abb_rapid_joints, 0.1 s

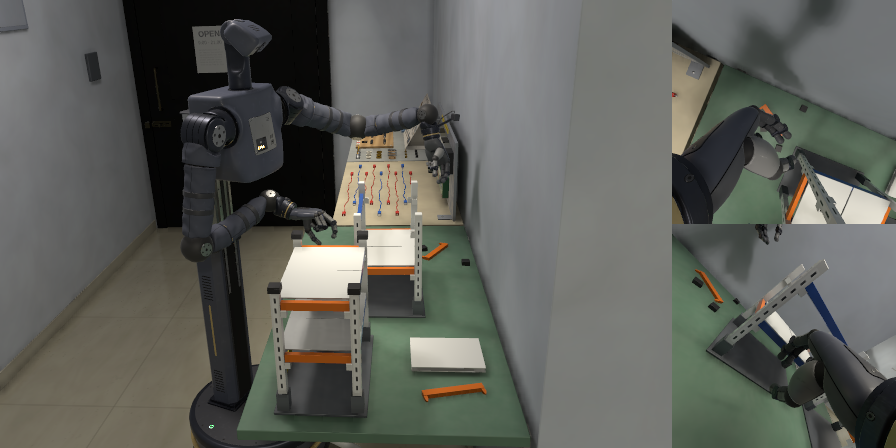R joints -4 16 -76 120 -62 -76 54, 306 33 152, 53 -8 -85, 82 32 48, 40, tips 15 20 124, 24 74 125, 6 74 125, -10 40 66, -22 39 60. L joints 45 56 -32 86 73 -87 96, 582 353 296, 11 -75 -65, -31 -64 70, 26, tips 15 -26 124, 23 -67 126, 7 -67 125, -10 -40 66, -22 -39 59. Torso joints 859. Base. Camera 1168 -1580 903, -42 83 -36, 90 44 -4
T_ROB_R: MoveAbsJ [-4.0,16.0,-76.3,120.1,-62.4,-76.5,54.1], vmax, fine, tool0;
T_ROB_R: g_MoveTo 39.5;
T_ROB_R: Set_thumb [15.4,19.6,124.1];
T_ROB_R: Set_index [24.2,74.0,125.0];
T_ROB_R: Set_middle [6.4,74.3,125.3];
T_ROB_R: Set_ring [-9.7,40.2,66.1];
T_ROB_R: Set_little [-21.6,38.8,59.5];
T_ROB_L: MoveAbsJ [45.3,56.0,-31.8,86.4,72.8,-87.2,96.5], vmax, fine, tool0;
T_ROB_L: g_MoveTo 26.0;
T_ROB_L: Set_thumb [14.6,-26.4,124.3];
T_ROB_L: Set_index [23.5,-67.4,125.5];
T_ROB_L: Set_middle [6.6,-67.5,125.0];
T_ROB_L: Set_ring [-10.0,-40.4,65.8];
T_ROB_L: Set_little [-21.5,-38.7,59.5];
Set_torso [858.6];
Set_base [0.0,0.0,0.0];

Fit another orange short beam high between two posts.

T_ROB_R: g_MoveTo 39.4;
T_ROB_R: Set_thumb [15.5,19.0,124.0];
T_ROB_R: Set_index [24.2,74.5,125.0];
T_ROB_R: Set_middle [6.3,74.8,124.6];
T_ROB_R: Set_ring [-9.7,40.2,65.8];
T_ROB_R: Set_little [-21.4,38.8,59.5];
T_ROB_L: MoveAbsJ [45.3,56.0,-31.9,86.3,72.8,-87.2,96.4], vmax, fine, tool0;
T_ROB_L: g_MoveTo 40.1;
T_ROB_L: Set_thumb [14.7,-18.9,124.2];
T_ROB_L: Set_index [23.5,-74.3,125.5];
T_ROB_L: Set_middle [6.6,-74.2,125.0];
T_ROB_L: Set_ring [-10.1,-40.4,65.9];
T_ROB_L: Set_little [-20.6,-39.3,59.9];
